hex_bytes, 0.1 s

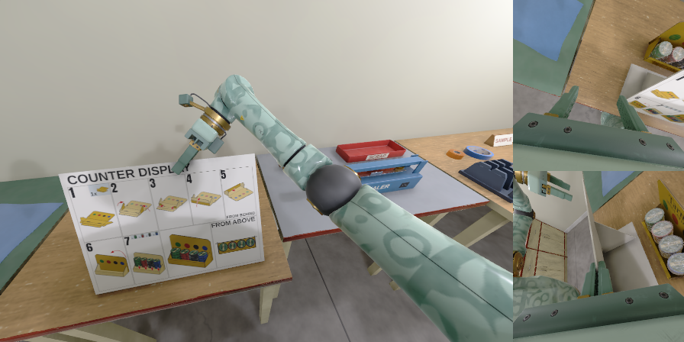R -181 249 312, -63 62 -47, -16 49 86, 3. L -512 266 146, -11 94 31, 95 1 31, 70. Base. Camera 1363, 0 64 77, 100 0 0

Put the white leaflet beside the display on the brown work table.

7FC802805800800800FFF8008008008008008005C0800800800
